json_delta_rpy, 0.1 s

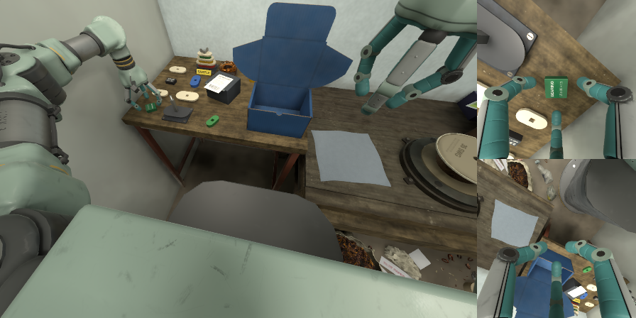R 342 -149 328, 0 0 -100, 0 100 0, 34, tips 0 -25 146, 22 13 147, -22 13 147. L 568 511 38, 0 0 -100, -92 40 0, 74, tips 0 45 147, 39 -22 146, -39 -22 147. Base. Camera 93 16 483, 52 11 -85, 21 -98 0

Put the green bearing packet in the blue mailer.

{"left": {"position": {"x": 0.0, "y": -0.3, "z": -6.0}}}
